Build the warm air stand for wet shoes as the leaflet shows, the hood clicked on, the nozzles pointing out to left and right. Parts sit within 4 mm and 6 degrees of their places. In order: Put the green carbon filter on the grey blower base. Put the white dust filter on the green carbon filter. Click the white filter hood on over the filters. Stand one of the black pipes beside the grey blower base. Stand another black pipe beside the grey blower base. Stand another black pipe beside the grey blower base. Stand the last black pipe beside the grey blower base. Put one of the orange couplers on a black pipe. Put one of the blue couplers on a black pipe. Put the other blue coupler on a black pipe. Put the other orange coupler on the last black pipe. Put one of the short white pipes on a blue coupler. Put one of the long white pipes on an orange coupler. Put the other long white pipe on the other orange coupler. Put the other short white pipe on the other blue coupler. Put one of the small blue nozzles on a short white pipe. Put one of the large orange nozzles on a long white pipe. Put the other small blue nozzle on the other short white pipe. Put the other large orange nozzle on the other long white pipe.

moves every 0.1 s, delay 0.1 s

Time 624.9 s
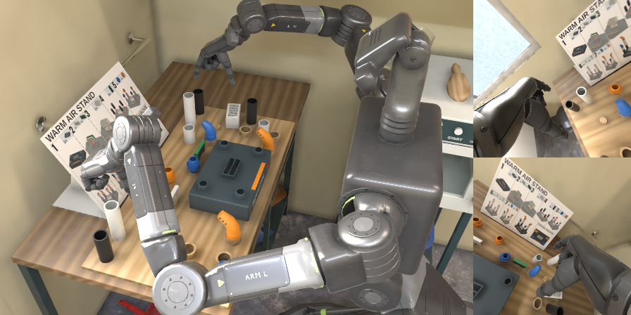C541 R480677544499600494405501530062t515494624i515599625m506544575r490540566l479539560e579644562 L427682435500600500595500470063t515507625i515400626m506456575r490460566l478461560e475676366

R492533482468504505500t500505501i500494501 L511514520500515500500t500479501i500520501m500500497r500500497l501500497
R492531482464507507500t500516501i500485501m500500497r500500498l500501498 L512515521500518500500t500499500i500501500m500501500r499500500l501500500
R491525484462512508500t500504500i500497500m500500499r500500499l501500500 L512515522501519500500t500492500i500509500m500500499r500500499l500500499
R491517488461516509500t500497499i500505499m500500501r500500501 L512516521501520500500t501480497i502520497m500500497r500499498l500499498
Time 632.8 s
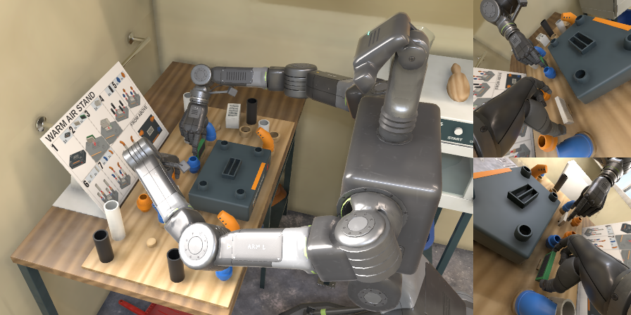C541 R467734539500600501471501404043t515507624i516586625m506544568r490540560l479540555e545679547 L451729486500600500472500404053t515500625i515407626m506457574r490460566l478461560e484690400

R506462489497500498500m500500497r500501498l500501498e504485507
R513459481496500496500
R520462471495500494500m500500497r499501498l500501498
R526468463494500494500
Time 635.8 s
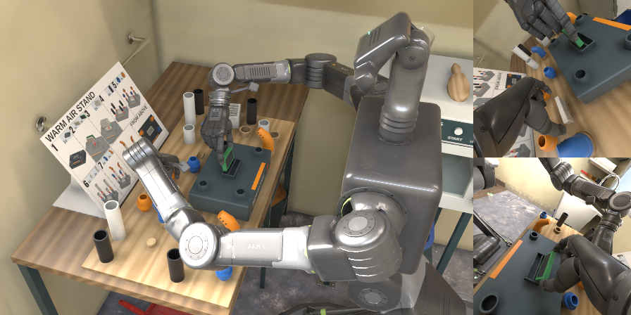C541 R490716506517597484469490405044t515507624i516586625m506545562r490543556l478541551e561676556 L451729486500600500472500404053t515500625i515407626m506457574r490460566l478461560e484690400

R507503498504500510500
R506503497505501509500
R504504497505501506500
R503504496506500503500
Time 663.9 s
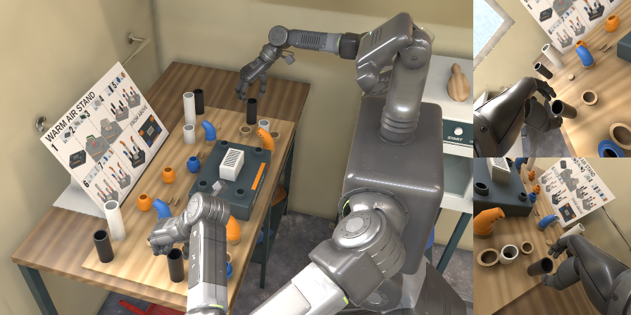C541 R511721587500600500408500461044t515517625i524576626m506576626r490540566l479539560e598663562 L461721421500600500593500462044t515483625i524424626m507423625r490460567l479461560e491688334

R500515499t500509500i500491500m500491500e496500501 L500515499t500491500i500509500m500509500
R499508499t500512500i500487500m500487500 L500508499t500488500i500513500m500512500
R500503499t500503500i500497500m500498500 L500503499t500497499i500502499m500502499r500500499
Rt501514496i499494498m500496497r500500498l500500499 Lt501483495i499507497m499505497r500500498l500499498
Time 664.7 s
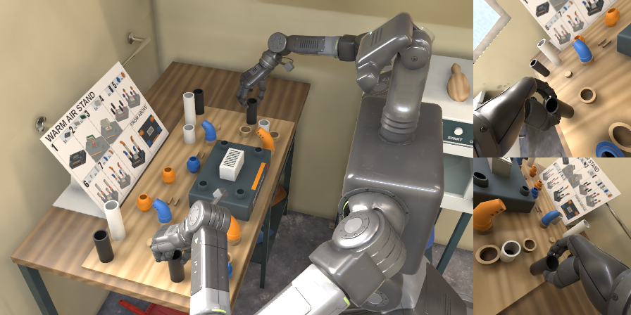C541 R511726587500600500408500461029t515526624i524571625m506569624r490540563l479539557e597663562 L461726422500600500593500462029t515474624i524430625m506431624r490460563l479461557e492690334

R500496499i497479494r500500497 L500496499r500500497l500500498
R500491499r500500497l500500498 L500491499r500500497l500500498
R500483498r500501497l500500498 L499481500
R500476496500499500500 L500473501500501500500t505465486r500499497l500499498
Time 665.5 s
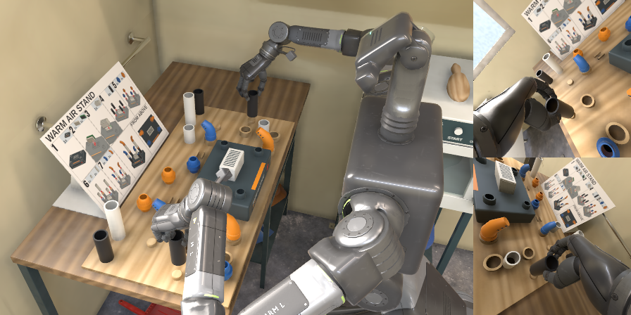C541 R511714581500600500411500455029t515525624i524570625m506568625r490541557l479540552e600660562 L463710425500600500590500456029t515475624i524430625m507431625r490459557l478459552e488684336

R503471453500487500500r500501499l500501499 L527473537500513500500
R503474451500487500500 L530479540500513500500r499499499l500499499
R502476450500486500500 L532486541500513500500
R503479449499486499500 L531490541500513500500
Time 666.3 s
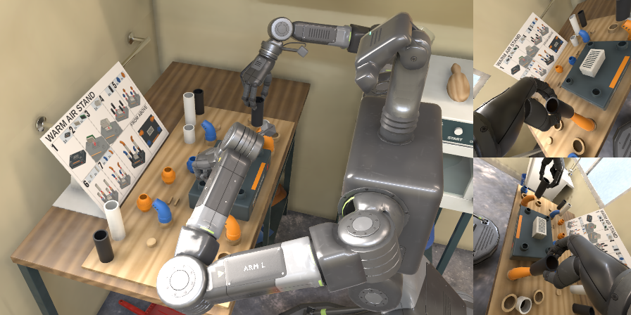C541 R514696542500600500433500426029t515525624i524570625m506568625r490542556l478542551e604657562 L487698458501600499568499426029t515475624i524430625m507431625r490458556l478458551e476681370

R502501453500488500500 L528504538501511500500e501494538
R502509461499490500500 L525505533501509500500e500487530
R502516474499494499500 L519508524501506500500e501491522
R501517485 L514507517
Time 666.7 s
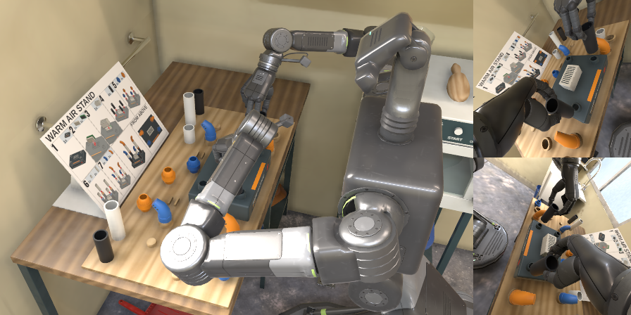C541 R514698524500600500446500416029t515525624i524570625m506568625r490542556l478542551e600659562 L498700474500600500556499417029t515475624i524430625m507431625r490458556l478458551e476679386

R501513494500499500500 L507508508
R500507497 L503505502
hold
hold
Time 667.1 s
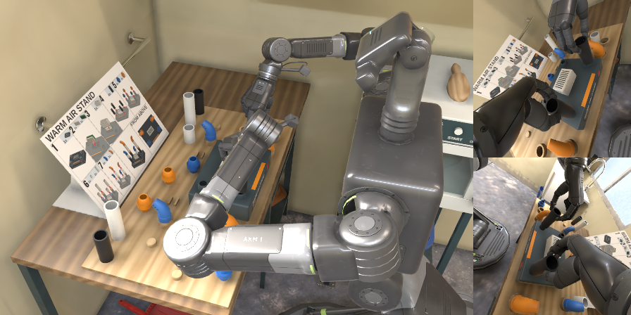C541 R515703522500600500447500415029t515525624i524570625m506568625r490542556l478542551e599660562 L501703477500600500555500417029t515475624i524430625m507431625r490458556l478458551e477678390

hold
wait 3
L500499498
hold
hold
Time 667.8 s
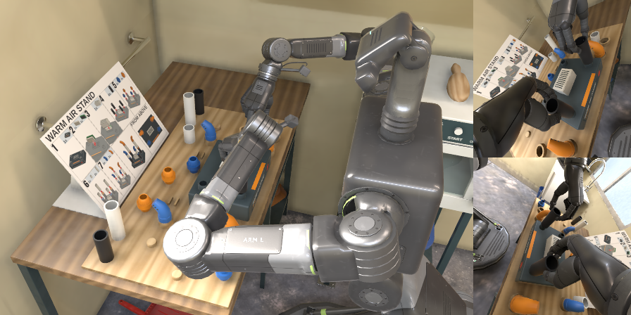C541 R515703522500600500447500415029t515525624i524570625m506568625r490542556l478542551e599660562 L501703477500600500555500417029t515475624i524430625m507431625r490458556l478458551e477679390

hold
R500500499 L500500498
R500502500499501500500 L500502498
R499504500498501500500 L500504498501501500500
R499505500 L500505498
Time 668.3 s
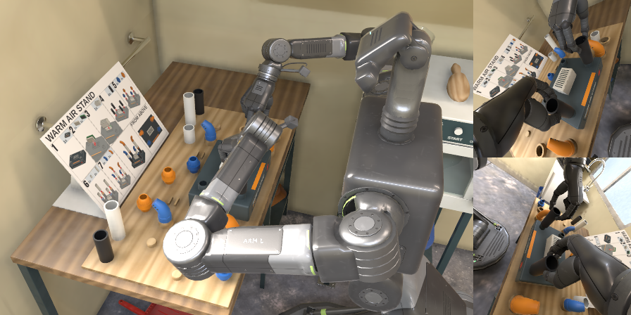C541 R514704523500600499446499416029t515525624i524570625m506568625r490542556l478542551e599660562 L500704477500600500555500417029t515475624i524430625m507431625r490458556l478458551e477679389

R500505499 L500505498
R500505499 L500505498
R500505499 L500505499
R500505499 L500505499
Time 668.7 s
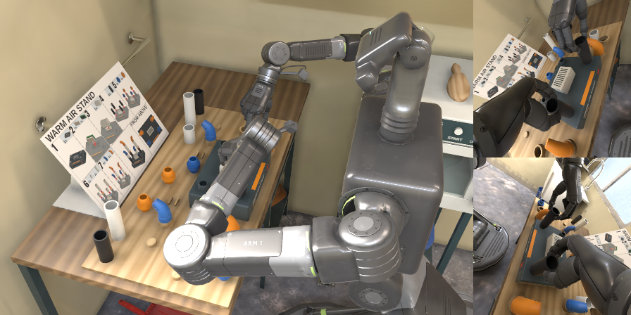C541 R514706523500600498446499416029t515525624i524570625m506568625r490542556l478542551e599660562 L500706477500600501555501416029t515475624i524430625m507431625r490458556l478458551e477681388

R501505499 L500505499
R501505499 L501505499
R500505499 L501505499
R500504499 L500505499
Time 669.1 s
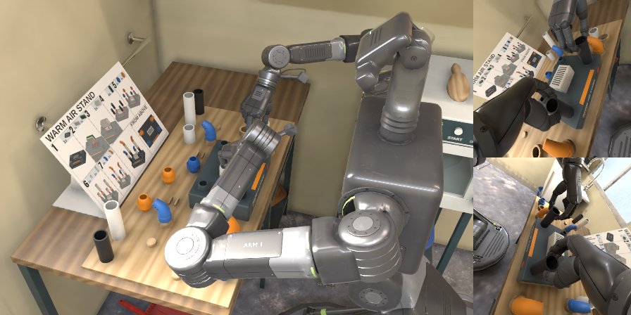C541 R514709523500600498446499416029t515525624i524570625m506568625r490542556l478542551e599660562 L500709477500600501555501416029t515475624i524430625m507431625r490458556l478458551e478682388

R500504499 L500504499
hold
Rm500485494r499501499
L500502499
hold
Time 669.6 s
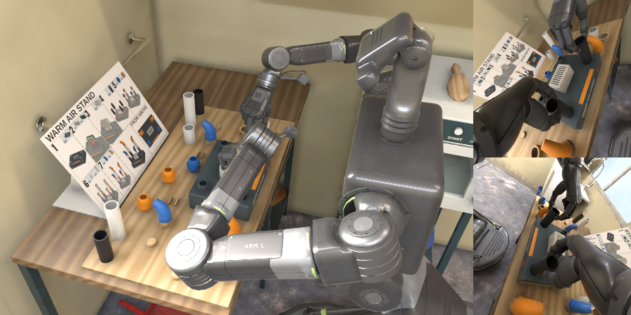C541 R514710523500600498446498416029t515525624i524570625m506568625r490542556l478542551e599661562 L500710477500600501555501416029t515475624i524430625m507431625r490458556l478458551e478683387

Rt504532488i498481494m499486495 Lt503468488i498518495m499514495r500499500
R500501499t502515496i499491498m500493498 L500501499t501485496i499508498m500507498
R500500499t500499500i499500500m501500500 L500499499t500501500i499500500m501500500r500501500
R500499499i499501500m500501500 Lt500501500i500499500m500499500r500501500
Rt500499500i500502500m500502500 Lt500501500i500498500m500498500
R501496499t500499500i500502500m500502500 L501496499t500501500i500498500m500498500
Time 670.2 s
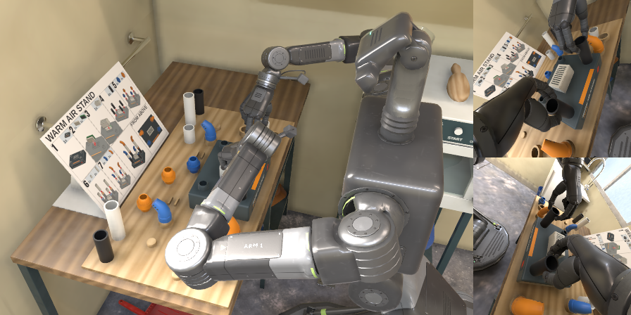C541 R514710523500600498446499416033t515523624i524572625m507570625r490543556l478542551e599661562 L500710477500600501555501416033t515477624i524428625m507430625r490458556l478458551e478683387

R501491499t500497500i500504500m500504500 L501492498t500503500i500496500m500496500
R500484499t500493500i500506500m500506500r500498504l501498504 L500486499t500507500i500495500m500495500r500500503l500502503
R499479500t500495500i500503500r500499504l500499503 L499482498t500505500r500501503l500501503
R494480507500503500500m500502500r500498507l501498505 L492484496500499500500i500499500r500501507l501502505
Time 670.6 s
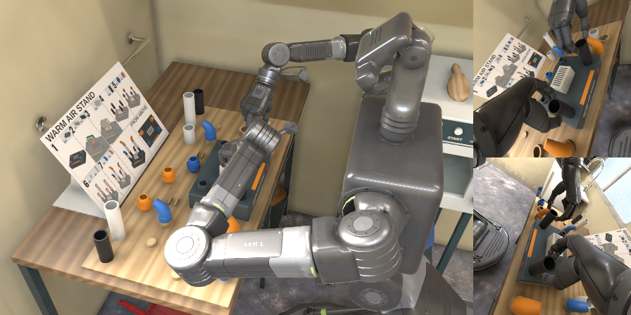C541 R514706523500600498446499416043t515518624i524577625m507575625r490542558l478540553e599660562 L500706477500600501555501416043t515482624i524423625m507425625r490459558l478459552e478682388

R489485517500508500500i500499500r500500504l500500503 L483490491500498500500i500501500l501501503
R484491524500513500500r500500503l500500503 L471495486500496499500l501502503
R482496527500517500500r500500502l500500502 L462497482500494500500r500500502l501501503
R481499528501519500500r500500502 L455499478500491500500r500500502
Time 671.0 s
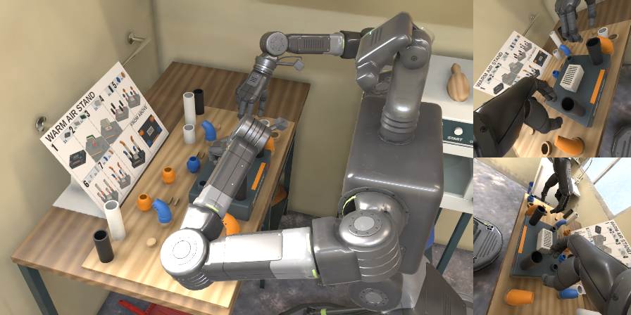C541 R509701530500600498436498423045t515517624i524577625m507576625r490541563l478540557e598660562 L492702473501600501558500418045t515483624i524424625m507423625r490460564l479461557e476679384

R482500528501520500500r500500502l501500501 L451501476500490500500t500499500r500500502e497494469
R483501527501520500500l501500501 L449502475500489500500l500500501e498495470
R483502527500520500500r500499501e496497501 L449502476500489501500
R482503528500520500500e495500500 L449503476500489500500
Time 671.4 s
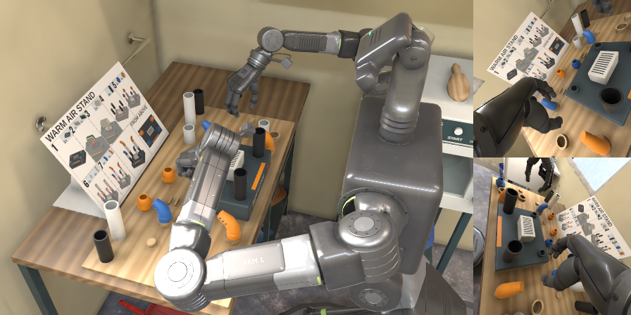C541 R502701542500600499417499444045t515517624i524577625m507576625r490541565l479540559e597661562 L472703463501600501569500428044t515483624i524424625m507423625r490460566l479461559e475678371

R482502528501520500500e492500501 L450504476500489500500
R483505527501520500500e491502501 L449505476500489501500
R483504527501520500500e490502501 L450506476499489501500
R483503527501520500500e491505500 L449504476500489501500
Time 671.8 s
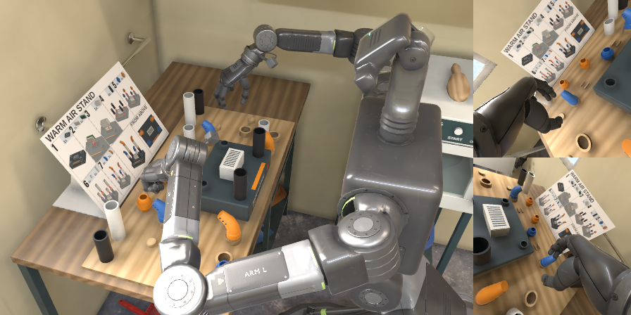C541 R494703554500600498405500470045t515517624i524577625m507576625r490540566l479539559e594660563 L451706454501600500579500439044t515483624i524424625m507423625r490460566l479461559e476678363

R483504527501520500500e488504500 L450506476500490500500
R483505527501520500500 L451509475500490501500
R482505527501520501500 L451511476500489501500
R482505527501520500500 L453512477500490501500
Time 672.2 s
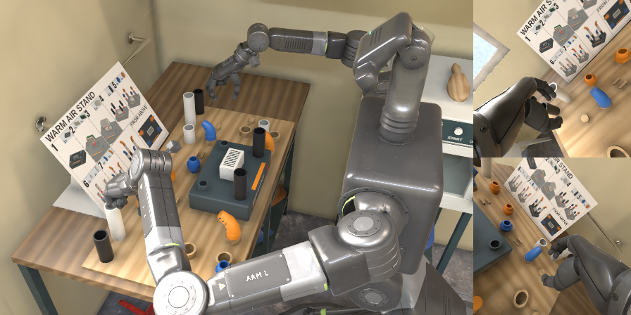C541 R486705565500600499400500498045t515517624i524577625m507576625r490540566l479539559e589662563 L430709444500600500587500451044t515483624i524424625m507423625r490460566l479461559e477677359

R483506527501520500500 L457513479500491501500
R483506526501520500500 L467514484500494501500
R483506527501520500500 L478516489500496501500
R483505527501520500500 L489513494
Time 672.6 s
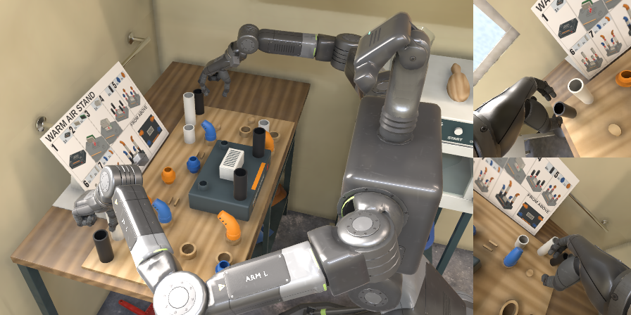C541 R479709577500600499403500526045t515517624i524577625m507576625r490540566l479539559e581664562 L414715437500600500592499461044t515483624i524424625m507423625r490460566l479461559e477678359

R483505527501520500500 L497508497
R483506526501520500500 L501503499
R483507526501520500500
R483508526501519500500
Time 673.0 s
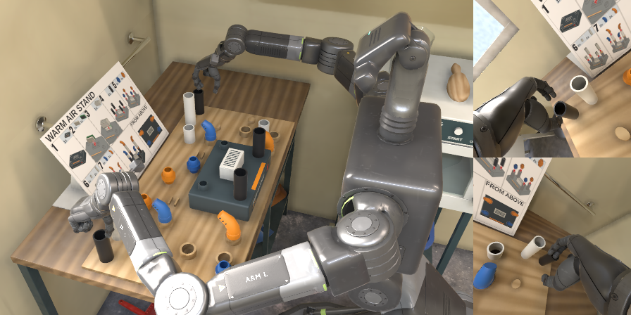C541 R471711588500600499415501552045t515517624i524577625m507576625r490540566l479539559e571666561 L412718436500600500593500462044t515483624i524424625m507423625r490460566l479461559e477679360

R483509527501518500500
R484509525501514500500
R487510520501509500500
R492508513
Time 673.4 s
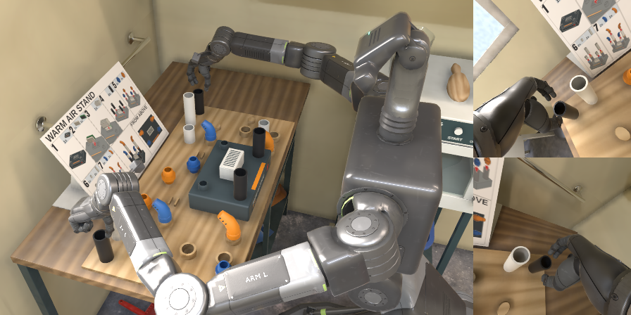C541 R464716599500600499428501570045t515517624i524577625m507576625r490540566l479539559e558668556 L412718436500600500593500462044t515483624i524424625m507423625r490460566l479461559e477679360

R497506505
R500502500
hold
hold
